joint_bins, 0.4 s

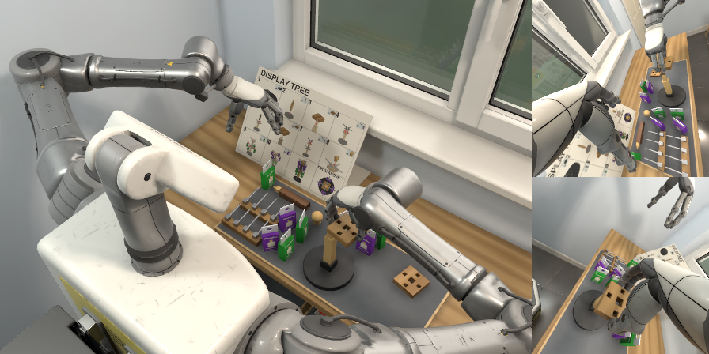R joints 53 43 -62 119 67 -59 0, 534 -14 227, 0 -1 -100, 17 99 -1, 61, tips 12 11 134, 26 88 135, 7 88 135, -11 47 60. L joints 51 85 -50 126 89 -50 3, 569 295 354, 0 0 -100, -64 77 0, 104, tips 9 10 133, 25 -112 135, 6 -113 135, -11 -113 131. Torso joints 865. Base. Camera -141 -380 1192, 51 47 -72, 63 -77 -5

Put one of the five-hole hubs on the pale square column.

141 108 121 106 147 127 95 112 128 128 128 128 128 128 128 128 128 128 128 128 128 128 128 129 127 128 129 255 128 128 128 128 128 128 128 128 128 128 128 128 128 128 128 128
